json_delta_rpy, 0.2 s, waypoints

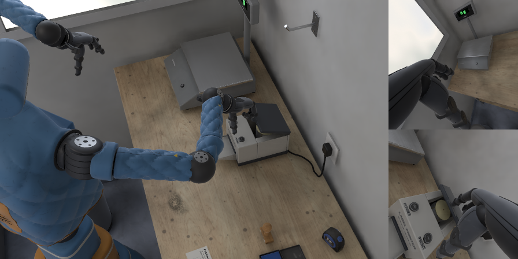R 559 -495 194, -2 -28 -96, 95 -32 7, 65, tips 17 -9 123, 29 101 125, 6 44 75, -13 40 66. L 366 -10 456, 0 0 -100, -100 0 0, 96, tips 17 13 122, 29 -106 123, 6 -107 125, -18 -107 121. Camera -532 -1018 1610, 53 36 -77, 49 -87 -7

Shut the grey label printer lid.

{"right": {"position": {"x": -10.9, "y": 11.9, "z": -30.9}, "rotation": {"roll": 0.9, "pitch": 1.2, "yaw": 0.0}, "thumb": {"thumb_x": 0.2, "thumb_y": 0.4, "thumb_z": 0.4}, "index": {"index_x": 0.0, "index_y": 0.4, "index_z": 0.2}, "middle": {"middle_x": 0.0, "middle_y": 0.2, "middle_z": -0.3}, "ring": {"ring_x": -0.3, "ring_y": 0.6, "ring_z": -0.7}}, "left": {"position": {"x": 0.1, "y": 0.0, "z": 0.1}, "rotation": {"roll": 0.0, "pitch": -0.1, "yaw": 0.0}}}
